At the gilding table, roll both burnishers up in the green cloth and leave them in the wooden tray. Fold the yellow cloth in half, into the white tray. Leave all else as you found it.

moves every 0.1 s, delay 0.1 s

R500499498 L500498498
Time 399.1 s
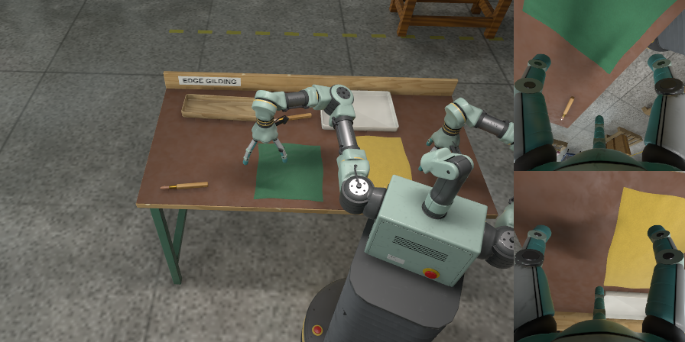C550 R674803513500600500410500543142t500418647i571541647m429541647e730752471 L511792510500600500590500457142t500582647i571459647m429459647e575750532

E491499
E467498
E433495
L499499499 E398493
E372490
E359489
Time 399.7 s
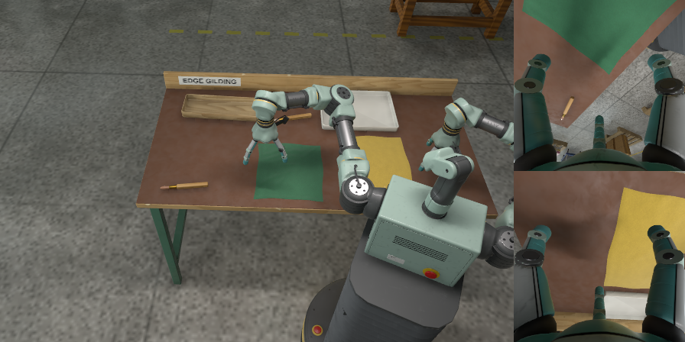C550 R674803513500600500410500543142t500418647i571541647m429541647e730752471 L511792510500600500590500457142t500582647i571459647m429459647e575750532

E361490
E379491
E411494
hold
hold
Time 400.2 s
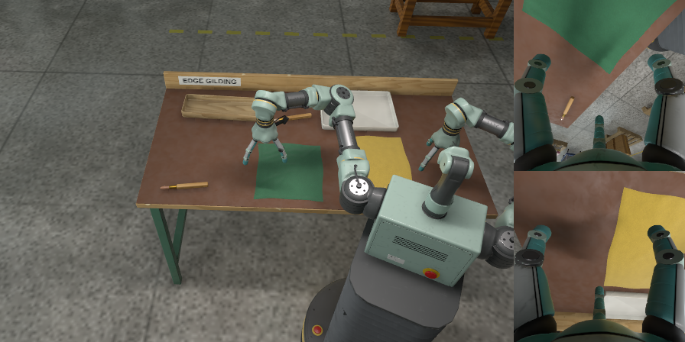C550 R674803513500600500410500543142t500418647i571541647m429541647e730752471 L511792510500600500590500457142t500582647i571459647m429459647e575750532

hold
hold
hold
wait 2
B500501502
B500505509
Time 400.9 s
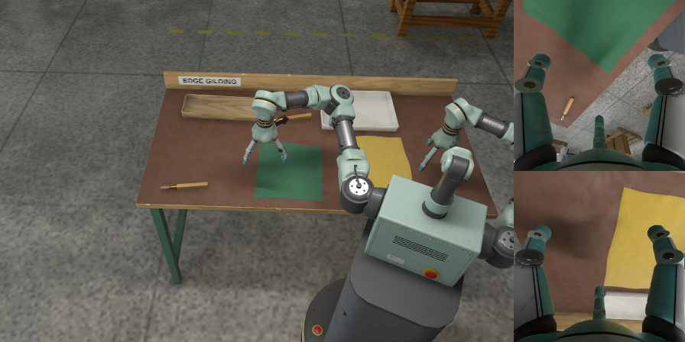C550 R674803513500600500410500543142t500418647i571541647m429541647e730752471 L511792510500600500590500457142t500582647i571459647m429459647e575750532

B500511520
B500518532
B499524544
B498530555
B498536565
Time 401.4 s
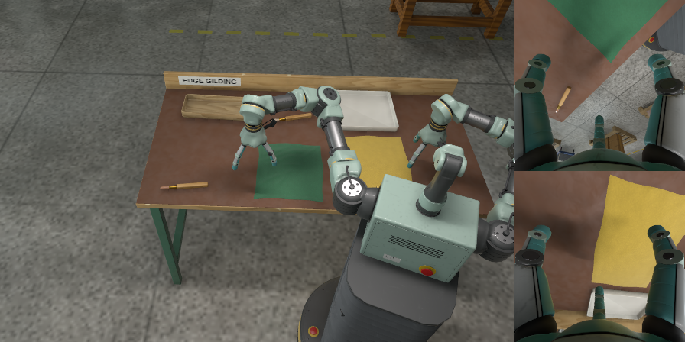C550 R660803519500600500407500536142t500418647i571541647m429541647e719752482 L498792503499600500593500465142t500582647i571459647m429459647e559750530

R499498498 L500499498 B498540572
B497543578
B497544582
B497546584
B497546584
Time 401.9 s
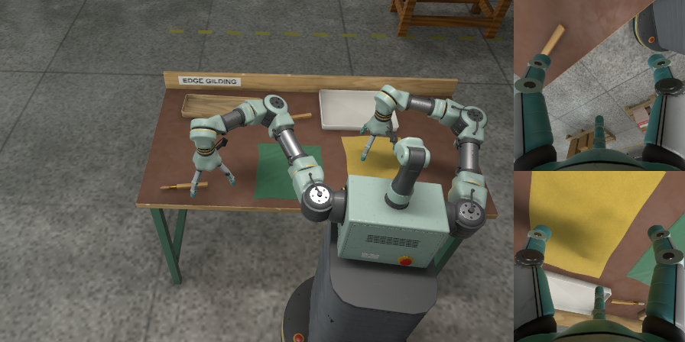C550 R612803531500600500401500511142t500418647i571541647m429541647e679752509 L459793474500600499599500489142t500582647i571459647m429459647e512750515

B496545582
B497542579
B497539573
B498535565
B498530555
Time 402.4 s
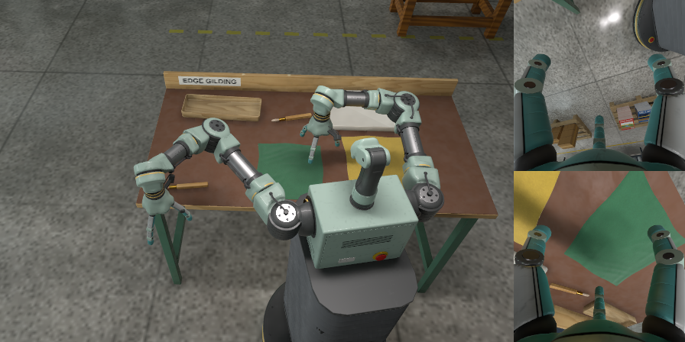C550 R558803528500600500402500482142t500418647i571541647m429541647e628752527 L427793431500600500598500518142t500582647i571459647m429459647e466750486

B499525544
B500518533
B500511521
B500505511
B503506512
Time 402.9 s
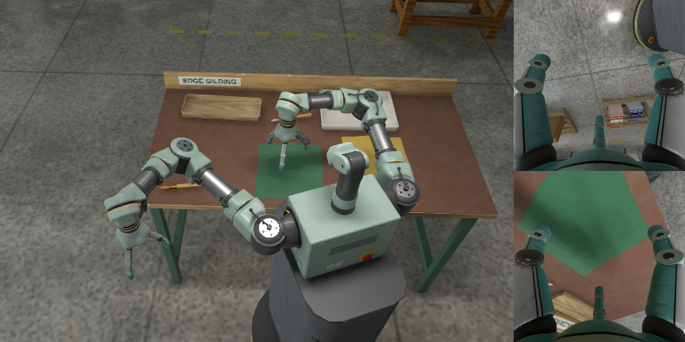C550 R531803521500600500405500468142t500418647i571541647m429541647e601752530 L415793406500600500595500532142t500582647i571459647m429459647e447749466

B508512526
B512521545
B515528559
B517532567
B517533569
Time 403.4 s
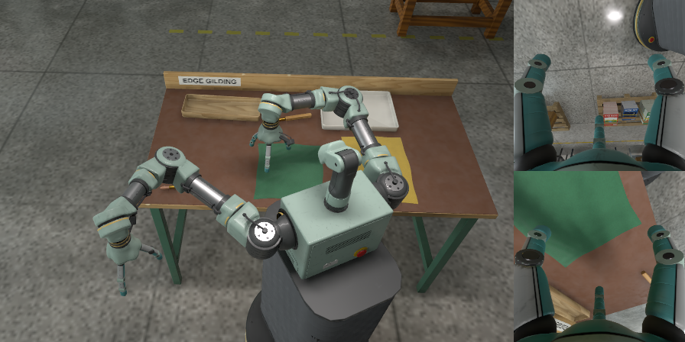C550 R511803518500600499409499458142t500418647i571541647m429541647e578752534 L410792391500600499591500542142t500582647i571459647m429459647e433750453

B516530565
B514525555
B510518540
B505510522
hold
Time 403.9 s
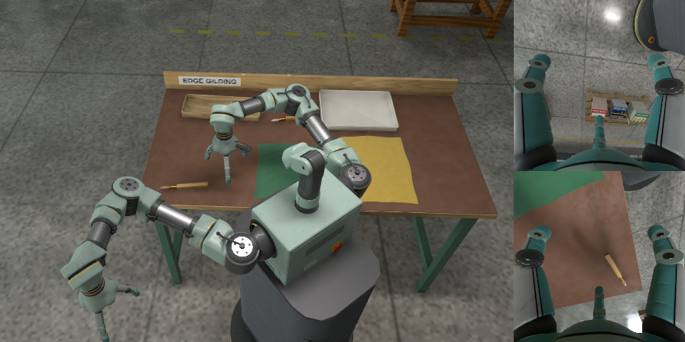C550 R474803505501600500420500440142t500418647i571541647m429541647e539752536 L401793360501600500580500560142t500582647i571459647m429459647e412749426

hold
hold
hold
hold
hold
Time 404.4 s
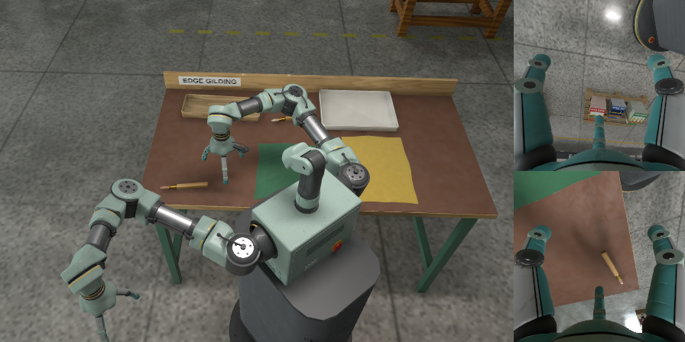C550 R474803505500600500421500439142t500418647i571541647m429541647e536752535 L402792358500600500579500561142t500582647i571459647m429459647e411750425

hold
hold
hold
hold
hold
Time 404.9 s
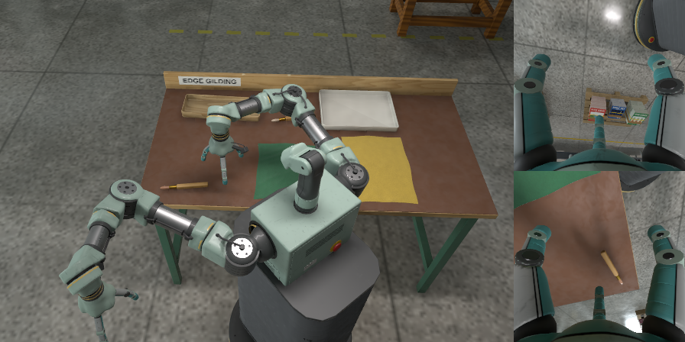C550 R473803504500600500421500439142t500418647i571541647m429541647e536752535 L401792358500600500579500561142t500582647i571459647m429459647e411750425

hold
hold
L501497499500501501500
L500495499499501502500
L498493500499502503500
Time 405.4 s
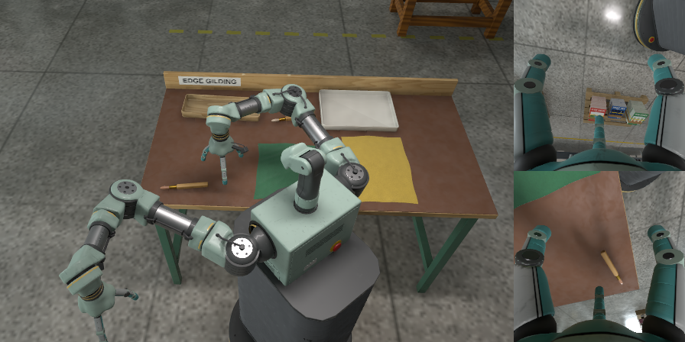C550 R473803504500600500421500439142t500418647i571541647m429541647e536752535 L401792358500600499580500561142t500582647i571459647m429459647e411750425

L497491500498503505500
L495489501497505506500
L495486501496506508500
L494483503495508508500
L493481504495509510500
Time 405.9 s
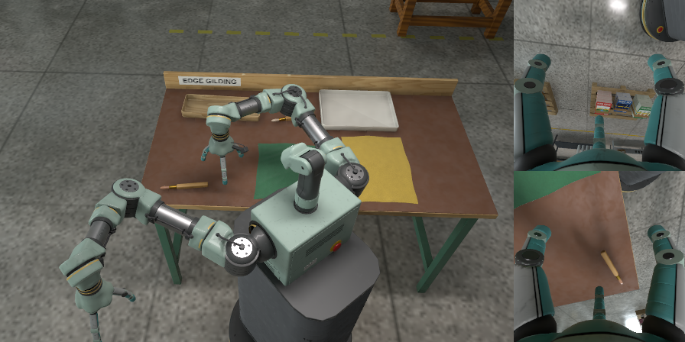C550 R473803504500600500421500439142t500418647i571541647m429541647e536752535 L399789357496600492583508556142t500582647i571459647m429459647e412751427

L492478506494510511500
L492475507493511513500
L492472509492512514500
L493470511491514515500
L494467514489515515500e515516509
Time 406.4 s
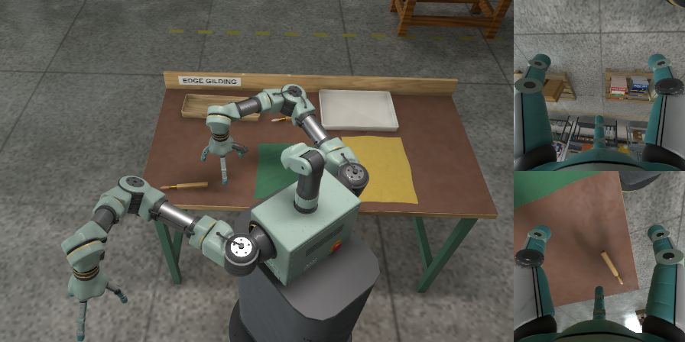C550 R473803504500600500421500439142t500418647i571541647m429541647e536752535 L394779357486596475589523539142t500582647i571459647m429459647e413753431

L496464518488517516500e516518509
L497461522487518517500
L500459525486519518500
L503457529484521519500
L507455534483522520500
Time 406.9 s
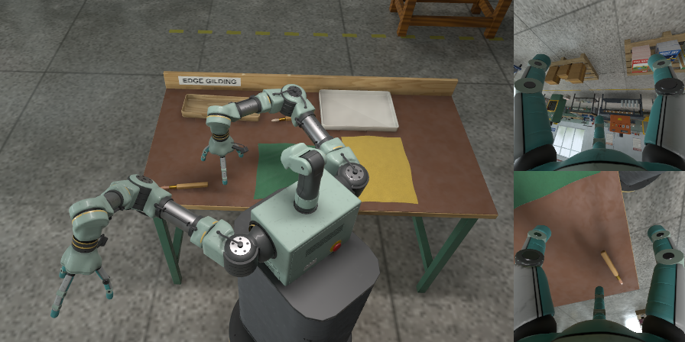C550 R473803504500600500421500439142t500418647i571541647m429541647e536752535 L387764362470584454593537507142t500582647i571459647m429459647e416759438

L512454539481523521500
L517453545480524522500
L523454550478525522500
L530455555477526522500
L537457559476527523500
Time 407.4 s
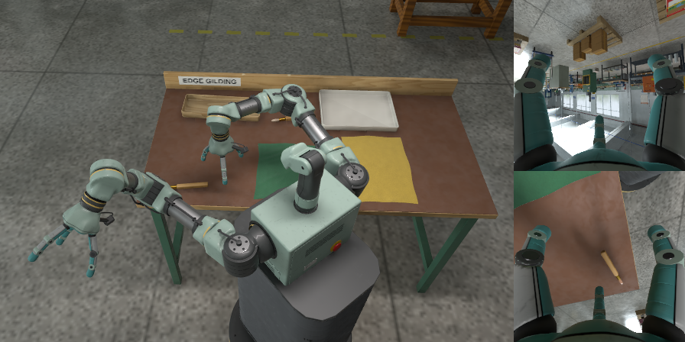C550 R473803504500600500421500439142t500418647i571541647m429541647e536752535 L379744380446558439584536460142t500582647i571459647m429459647e422768447

L546459563474528524500e530533503
L555463566473528525500e530534501
L564468569471528526500
L574474571471529527500
L584480572470529528500
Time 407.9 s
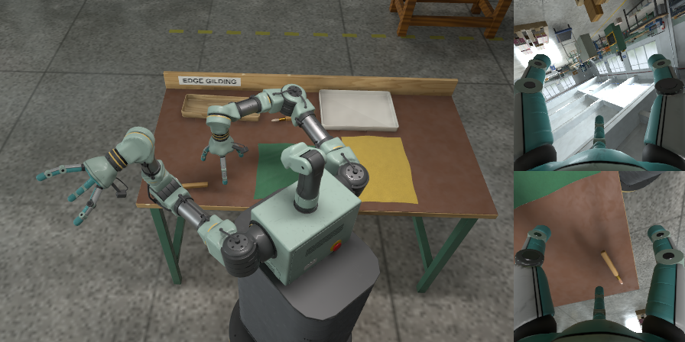C550 R473803504500600500421500439142t500418647i571541647m429541647e536752535 L378728415421524444559505419142t500582647i571459647m429459647e431780456

L595487570470529530500
L603493566470528531500
L593490549474520533500
L570480526481507535500
L548472507488495538500
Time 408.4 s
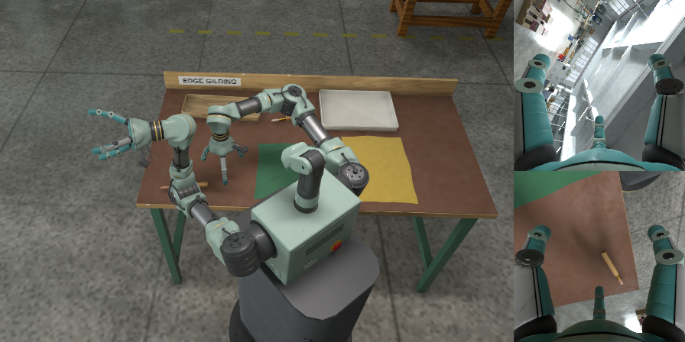C550 R473803505500600500421500439142t500418647i571541647m429541647e536752535 L392722461404490473528456415142t500582647i571459647m429459647e444795463

L538472499492489539500e452509496
L533478493493484542500e443509493
L530484485495480545500e435510488
L530491477496476548500e429513482
L532499476497476550500e426512476
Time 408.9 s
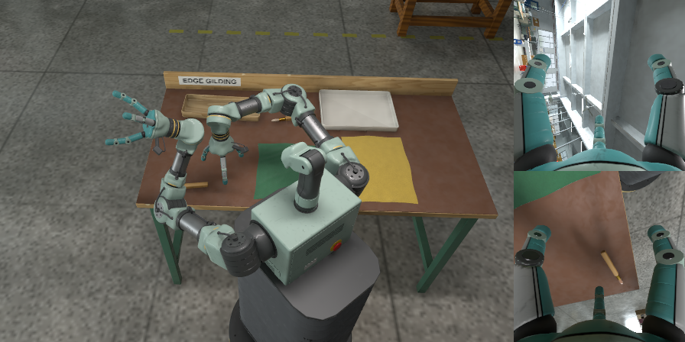C550 R473803505500600500421500439142t500418647i571541647m429541647e536752535 L405712470419448472558441444142t500582647i571459647m429459647e432799450

L532505486499484548500e430510473
L528506502501498544500e436507471
L526508515499510540500e444504471
L525513523495516538500e448501470
L526522526490517538500e450499468
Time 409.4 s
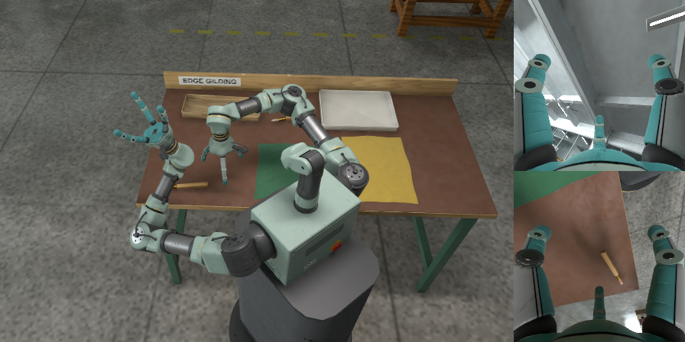C550 R473803504500600500421500439142t500418647i571541647m429541647e536752535 L418713477465406497591466475142t500582647i571459647m429459647e417803425

L524529529486518536500e453497467
L516524531483518528500e465497474
L507514533481519519500e477498482
L500506534480520512500e486500488
L496504533480520509500e491501491
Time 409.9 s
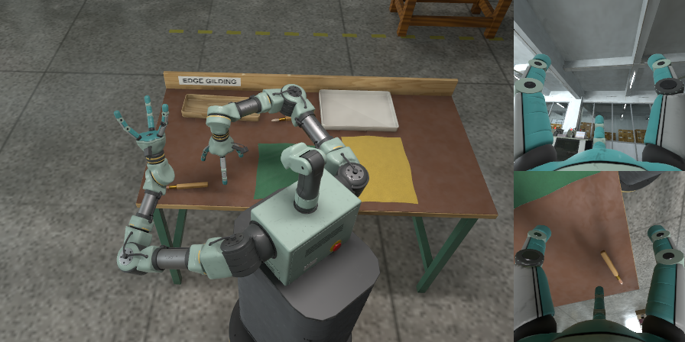C550 R473803504500600500421500439142t500418647i571541647m429541647e536752535 L416723493489410543589472464142t500582647i571459647m429459647e411803406

L494506530479519507500e492501491
L492509526478518506500e492500492
L490511523477518505500e492501492
L489513520476518504500e493502492
L488515517476517504500e494502493
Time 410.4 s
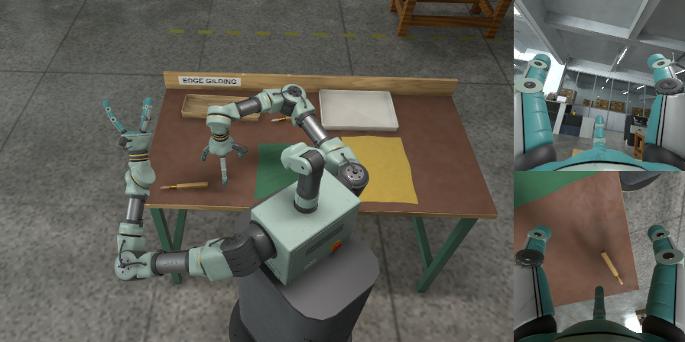C550 R473803504500600500421500439142t500418647i571541647m429541647e536752535 L406727502495428570572449453142t500582647i571459647m429459647e410803400

L488516512476517503500e494501493
L487518508475516502500e494501492
L486519504475516501500e495501493
L493519501475515503500e496498496
L518519500477516510500e499487507
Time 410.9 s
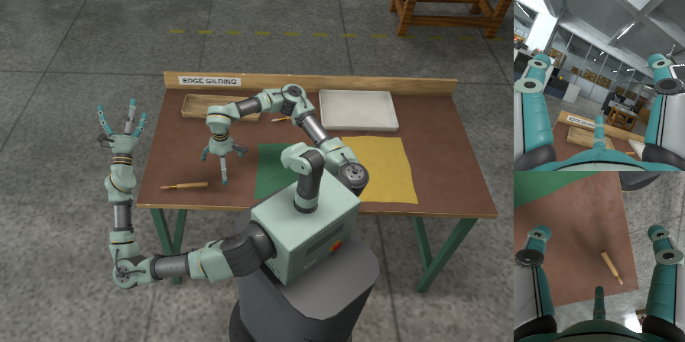C550 R473803504500600500421500439142t500418647i571541647m429541647e536751535 L398736503502452588549424457142t500582647i571459647m429459647e410803395

L541519501479516518500e502475517
L553521501480515524500e504465523
L549524499479512527500e504460523
L538526498479509527500e504460520
L526526496478505527500e503459517
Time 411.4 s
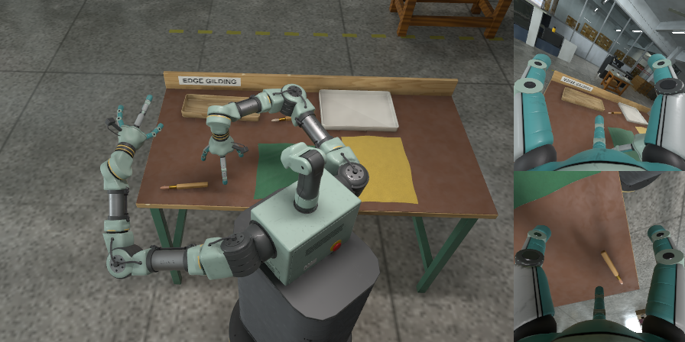C550 R473803505500600500421500439142t500418647i571541647m429541647e536752535 L410747513522492597544412483142t500582647i571459647m429459647e407794399

L516526496479502526500e504461515
L507524495479499525500e504461513
L500522495479496523500
L493518494479493522500
L486515494480491521500
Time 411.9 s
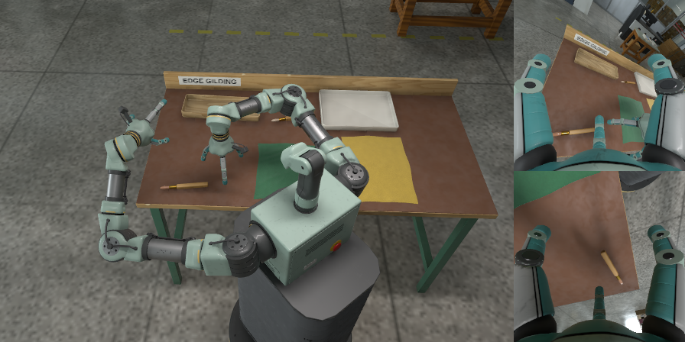C550 R473803504500600500421500439142t500418647i571541647m429541647e536752535 L415759515522538590552417522142t500582647i571459647m429459647e404778404

L480512493482489520500
L477509491483487518500e503467502
L474505490484486517500e504469502
L472501489484485516500e506471503
L472498489486484514500e504470500
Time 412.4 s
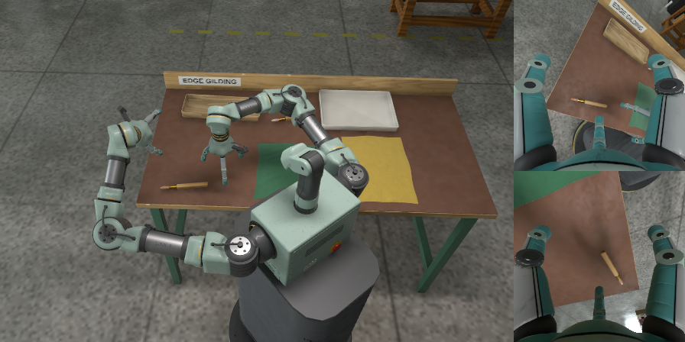C550 R473803504500600500421500439142t500418647i571541647m429541647e536752535 L409765506505569572549435558142t500582647i571459647m429459647e404763404

L472496488487483513500e504471499
L472495487488482511500
L472492486489482510500
L474491485490483509500
L475490485491483508500
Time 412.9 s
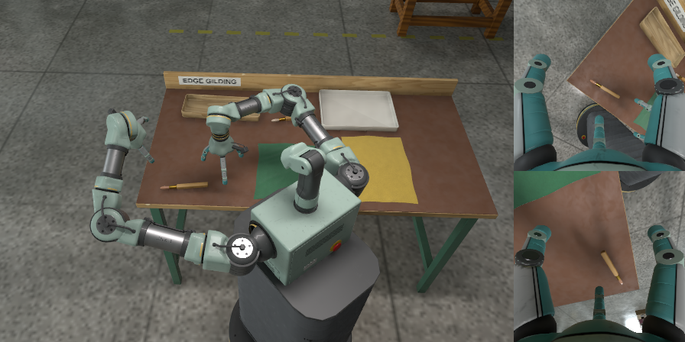C550 R473803504500600500421500439142t500418647i571541647m429541647e536752535 L401764495488584552532453582142t500582647i571459647m429459647e405751403

L477489486492484507500
L479489486493484506500
L481489486494486505500e503486498
L484490486495487504500
L485490488496488504500
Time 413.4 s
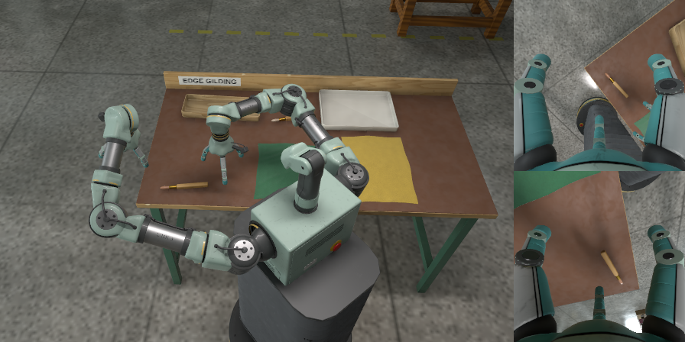C550 R473803504500600500421500439142t500418647i571541647m429541647e536752535 L397761485478590538514465593142t500582647i571459647m429459647e407742401

L487491489497488503500
L489491490497490503500
L492492490497491502500
L493493492498493502500
L495494493499494501500
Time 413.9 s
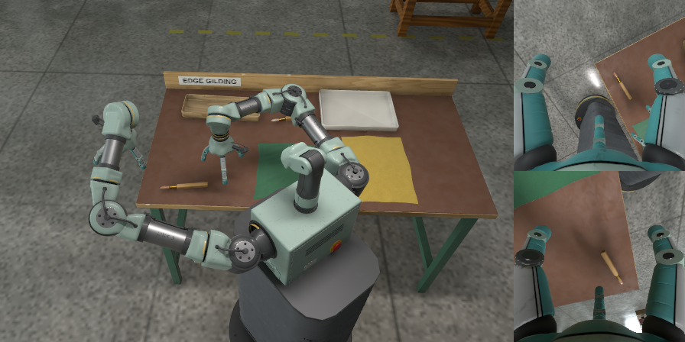C550 R473803504500600500421500439142t500418647i571541647m429541647e536752535 L395757477473592527498471596142t500582647i571459647m429459647e408737400

L497496495499496501500
L499497496
L500498498
hold
hold
hold
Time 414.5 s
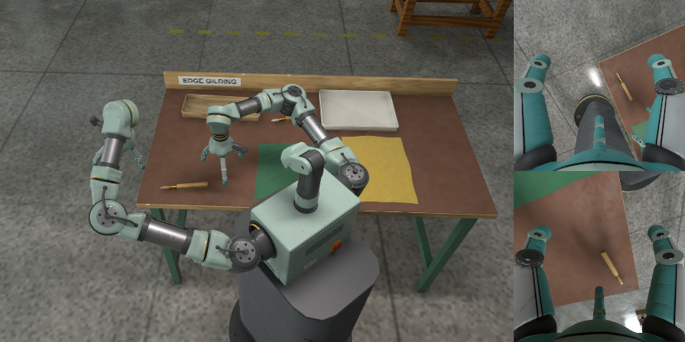C550 R473803504500600500421500439142t500418647i571541647m429541647e536752535 L394756475472593524494473596142t500582647i571459647m429459647e409735399

L502498498
L502497497
L503497497
hold
hold
L501498499
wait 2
R508500501500498500500t500507500i494497500m506497500 L506505498499500500500t500493500i494503500m506503500
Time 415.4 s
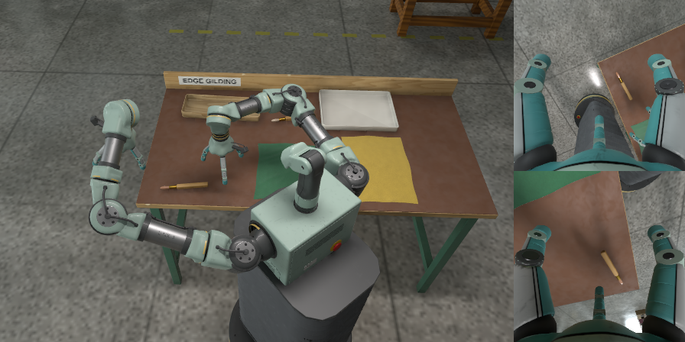C550 R473803504500600500421500439142t500418647i571541647m429541647e536752535 L395756475472593524494473596142t500582647i571459647m429459647e409735399

R517501503500496500500t500512500i490494500m510494500 L513514498498500499500t500488500i490506500m510506500
R533504507500492500500t500511500i490494500m510494500 L523528499496500499500t500489500i490506500m510506500
R546507511500488500500t500509499i491495499m509495499 L532539500494500499500t500491500i491505500m509505500
R558509514500485500500t500506500i491495500m509495500 L538547500492500499500t500494500i490506500m510505500e516527526
R564510516500483500500t500505500i490494500m510494500 L541552499491500498500t500495500i490506500m510506500
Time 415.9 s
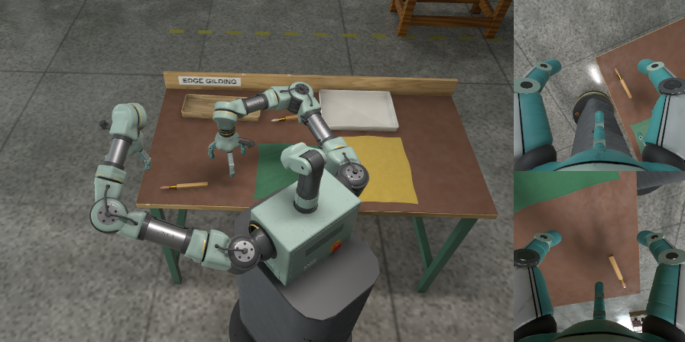C550 R480805513500600500427500432117t500433647i557533647m443533647e543752539 L401766479475595521493476597117t500567647i558467647m442467647e408739403

R566510517500483500500t500505500i490494500m510494500 L542554498491500498500t500495500i491505500m509506500
R567510517500483500500t500507500i490494500m510494500 L541555498491499498500t500493500i490506500m509506500
R567510517500483500500t500508500i490494500m510494500 L542554498492500498500t500492500i490506500m510506500
R568510516500482500500t500508500i490494500m510494500 L542554499491500498500t500492500i490506500m510505500
R568511517501482500500t500508500i490494500m510494500 L542554499492500498500t500492500i490506500m510506500
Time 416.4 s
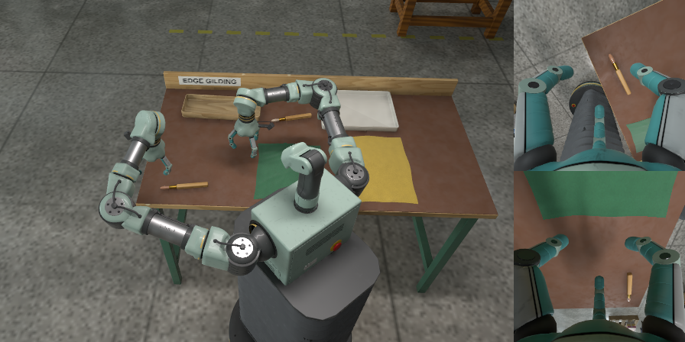C550 R497810536500600499446500416086t500443647i542524647m458524647e564753546 L414789490485598513490486598087t500557647i542476647m457476647e407751416

R567511517501482500500t500509500i490494500m510494500 L541555499491500498500t500492500i489506500m511506500
R567511517501482500500t500509500i490494500m510494500 L541555499492500498500t500492500i489506500m511506500e531541521
R567510516500482499500t500512500i495497500m505497500 L540554499491500497500t500489500i495503500m505503500
R567510517500482499500t500512500i496498500m504498500 L538550499492500498500t500488500i496502500m504502500
R567511517500482499500t500512500 L533545499493499498500t500487500
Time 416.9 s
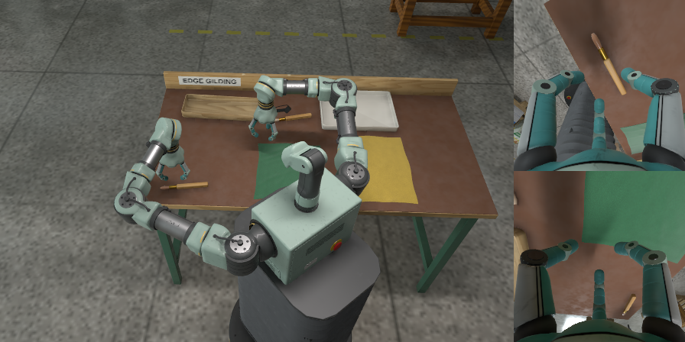C550 R515815559500600499470499405057t500459647i529517647m471517647e583754547 L428812500495600504489495599057t500542647i529483647m470483647e411766430

R566510517501482500500t500505498i491495497m509495497 L525534499495500499500t500495498i491505497m509505497
R566510517501482500500t500503500i499500500m501500500 L516522498t500497500i499501500m501501500
R566510516501483500500 L508510498499500499500t500498500
R566510516500482499500
R566510516500482499500t500501500 L500500499i502499500
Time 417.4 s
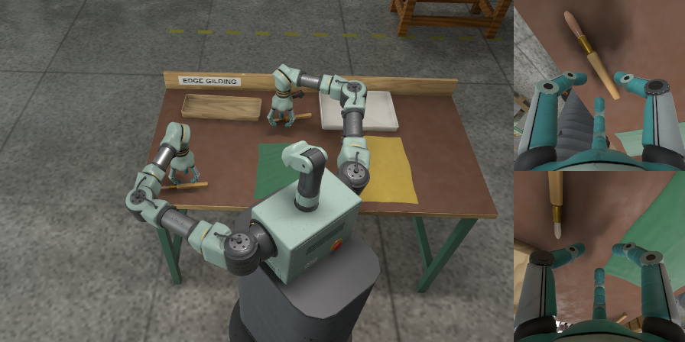C550 R532820583499600499495499400047t500467647i526515647m474515647e593756546 L436824505499600500489500599046t500533647i526485647m474485647e416775438

R564509517501482499500i501500500m499500500
R556509515501485499500
R547506512501487499500
R532504507501491499500
R520501504501494499500
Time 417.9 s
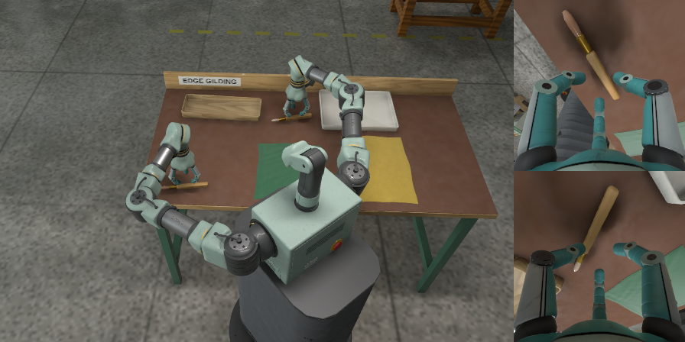C550 R548824603500600499517499402048t500468647i527516647m473516647e592759547 L436825506500600500489500599047t500532647i527484647m473485647e416776438

R509500501
hold
hold
R499498499500500500500
hold
hold
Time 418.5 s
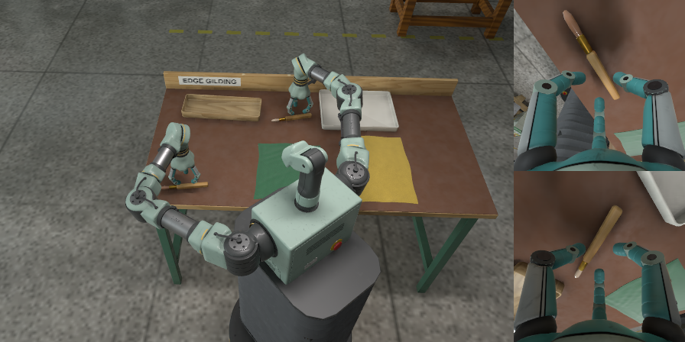C550 R550825606500600500521500402048t500468647i527516647m473516647e590760547 L436824505500600500489500599047t500532647i527484647m473485647e416776438

hold
hold
hold
R497497498 L498499499
R497496497 L497499499
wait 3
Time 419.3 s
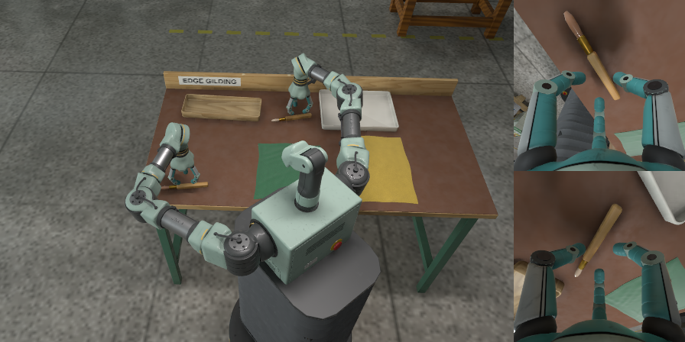C550 R550824606500600500521500402048t500468647i527516647m473516647e590759547 L435825505500600500489500599047t500532647i527484647m473485647e416776438

R499500499 L499500499
R498507499 L501508498
R497516499 L502516496
R496522499 L503523496
R497524499 L502524497
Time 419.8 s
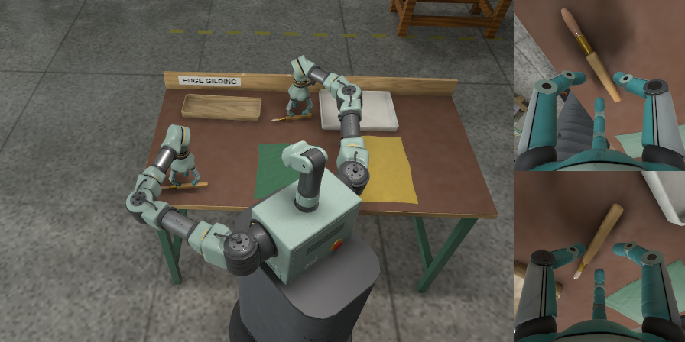C550 R550828606500600500521500402048t500468647i527516647m473516647e590760547 L436828505500600500489500599047t500532647i527484647m473485647e416777438

R498523499 L501523498
R499520499 L500520498
R499513499 L499513498
hold
hold
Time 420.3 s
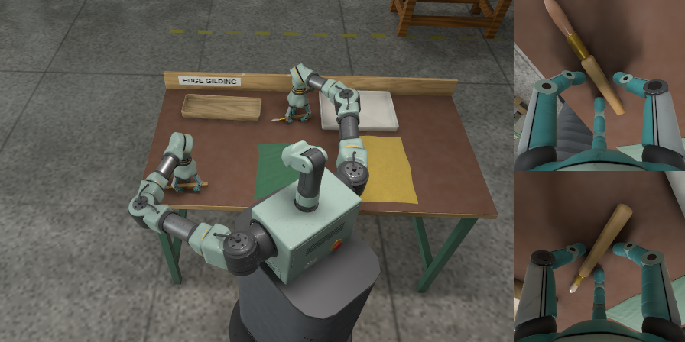C550 R549837605500600500521500402048t500468647i527516647m473516647e589766547 L437837505500600500489500599047t500532647i527484647m473485647e417783437

hold
Rt500504500i496498500m504498500 L499499499t500496500i496502500m504502500
Rt500505500i495497500m505497500 Lt500495500m505503500
Rt500505500 Lt500495500i496502500m505503500
Rt500505500i495497500m505497500 Lt500495500i496502500m505503500
Rt500505500i495497500m505497500 Lt500495500i496502500m505503500
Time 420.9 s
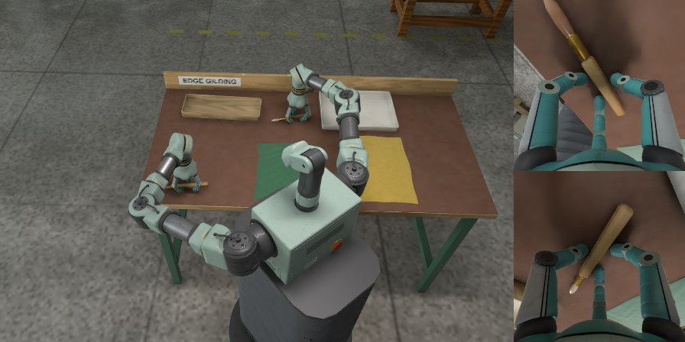C550 R549837606500600500521500402038t500473647i523513647m477513647e589766547 L437837505500600500489500599038t500527647i524486647m477487647e417784437

Rt500505500i495497500m505497500 Lt500495500i496502500m505503500
Rt500505500i495497500m505497500 Lt500495500i496503500m505503500
Rt500503500i495497500m505497500 Lt500499500i496503500m505503500
Rt500500499i495497500m501500500 Lt500501500i496503500m506504499
Ri494496499 Li499500500m506504499
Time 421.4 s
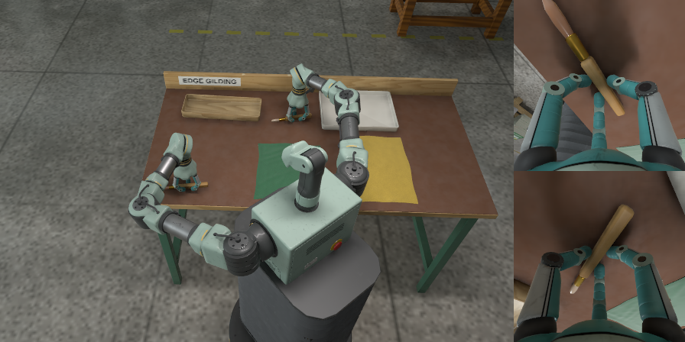C550 R549837606500600500521500402025t500478647i517510647m483510647e589766547 L437837505500600500489500599026t500522647i519489647m483490648e417784437

Rt500502499i498498499m502498499 Lt500495499i498501499m503503498
Rt500507498i496497497m507495497 Lt500490497i494504497m505504497
R498498498t500511497i493495495m511493495 Lt500488495i490506494m508506494
Rt500511496i490493494m511493494 Li491507495m508507494
Ri491493495m509493495 Li495506497m507508495
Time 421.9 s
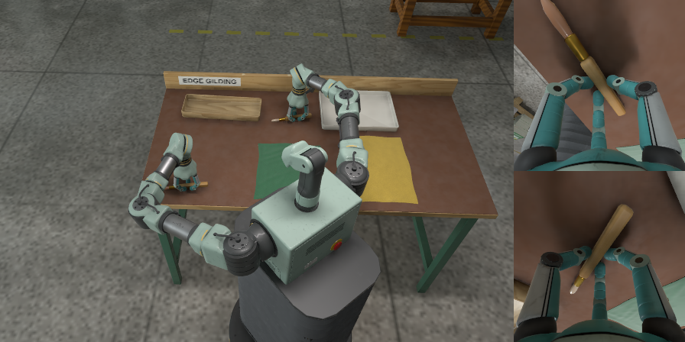C550 R549837606500600500521500402019t500479647i512509646m487509646e589766547 L437837505500600500489500599019t500521647i513490645m488491646e417784437

Lt500491496i497505498m506507496
Ri497494498m503494498 Lm504506498
hold
hold
R499486499 L499490499t500490496i498506498m503507497
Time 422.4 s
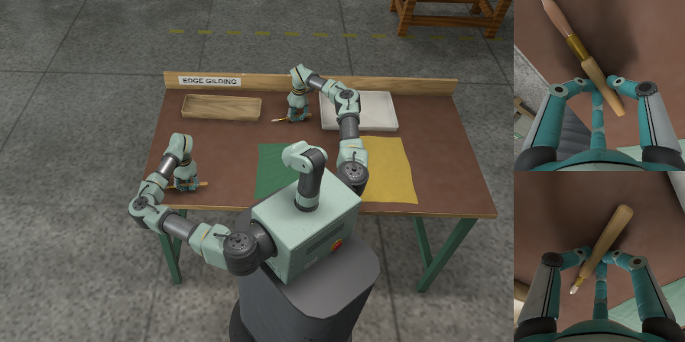C550 R549837605500600500521500402014t500479647i508508644m492509644e589766547 L437837505500600500489500599015t500521647i510491644m492491644e417784437

R498474497 L499481499i496505498m505507496
R489463488500501500500i497493497m502493497 L499469499
R479462476500503500500 L499463498e502481504
R467471462500505500500i496494497m503494497 L499464498e503481504
R459483453500507500500 L500471498
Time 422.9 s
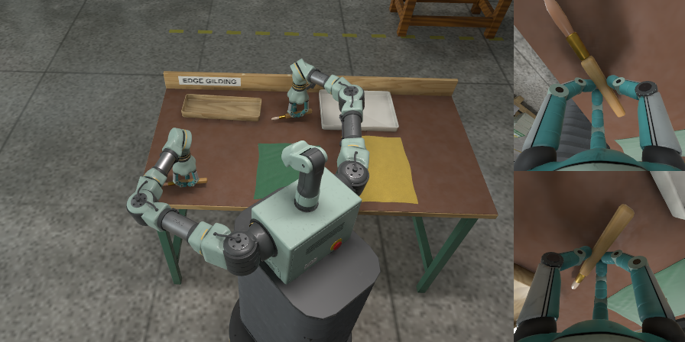C550 R549828602500600500520500402013t500478647i507508644m493508644e594761547 L436829505500600500489500599014t500521647i510491644m492491644e416779438

R454493448499508500500 L500482499
R451497447499508500500
R451498446499508500500
R451497446500508500500 L499498499
R452497446500508501500 L499498499
